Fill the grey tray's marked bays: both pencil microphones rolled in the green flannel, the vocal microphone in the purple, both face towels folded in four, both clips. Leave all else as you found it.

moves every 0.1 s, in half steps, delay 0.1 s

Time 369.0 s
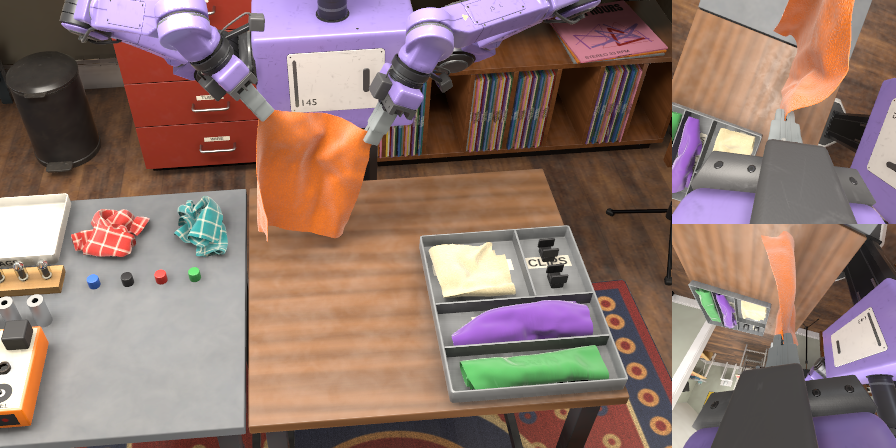C546 R466705516551586508452520586002e382687565 L510725523457589483474505596002e603685576

R475544535513516480500 L503482549505502464500e465460521
R478542531511516481500 L504482545505502466500e468470512
R478538527510514483500 L505484541504502470500e473476506
R481534522510512485500e457578533 L503486537503502474500e479480507
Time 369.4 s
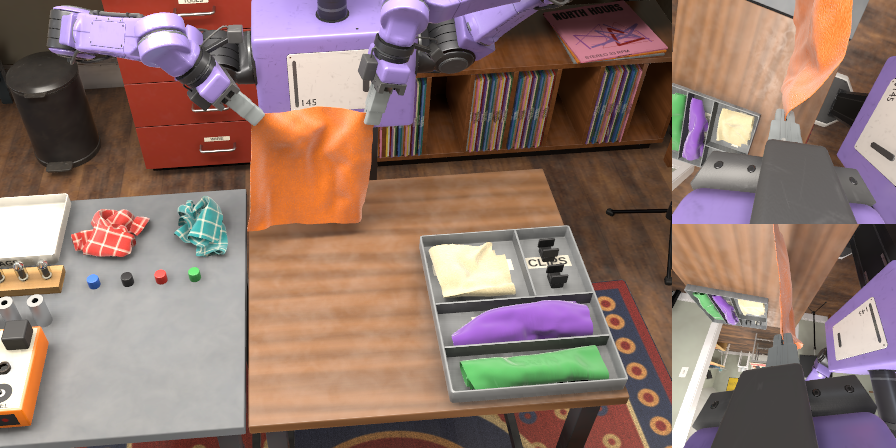C546 R461712522562578509464519591002e371701569 L511721532477596485476509597002e597678578

R483530518508510487500 L504490531503500478500e481482509
R488524513505508491500 L503494523502500484500e487486508
R491516509 L502496514501500490500e491492507
R497510504502502498500
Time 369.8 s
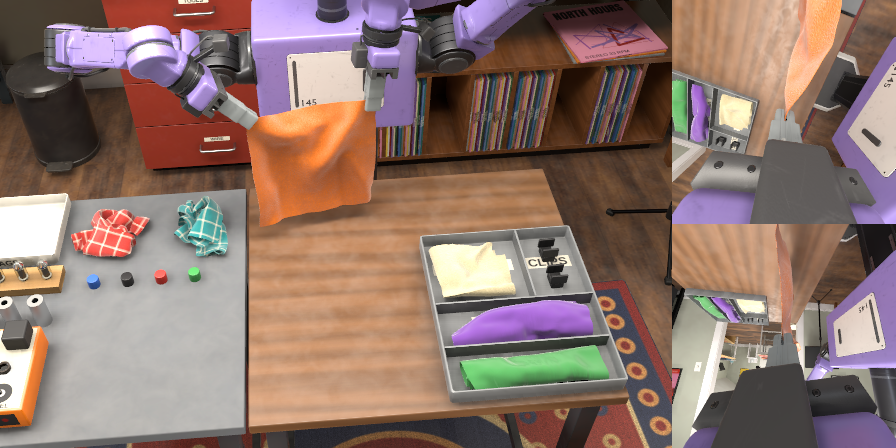C546 R458717526569572508471517594002e365712573 L511719538490599487478511597002e593676577

hold
hold
hold
hold
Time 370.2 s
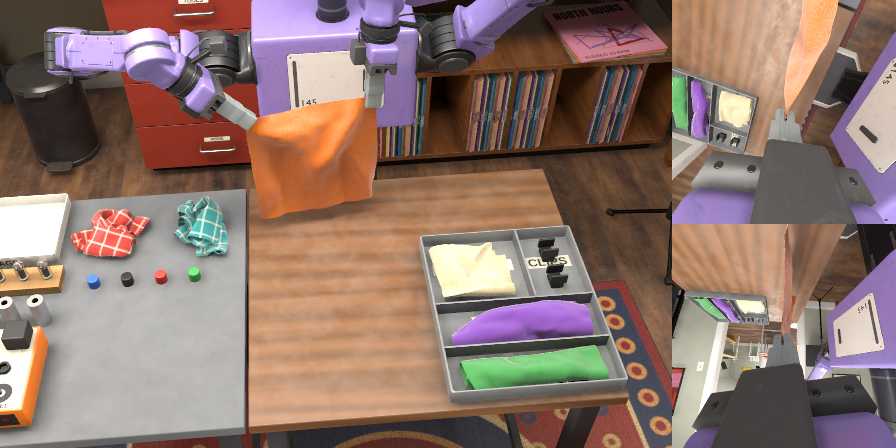C546 R457718527569572508472517595002e365714574 L512719539492599487478511597002e593676576

hold
R500502498
hold
hold
